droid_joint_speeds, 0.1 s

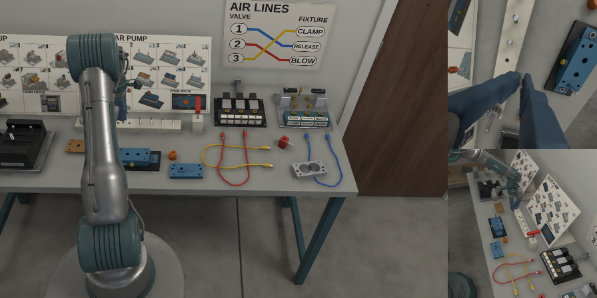R joints -26 42 88 0 49 -82, 588 269 951, 0 0 -100, -95 -30 0, 6. Torso joints 214. Camera -329 -312 1928, 66 14 -73, 27 -96 6

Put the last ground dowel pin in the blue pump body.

[0.20, -0.36, 0.72, 0.00, -0.36, -0.20, 1.00, 0.000]
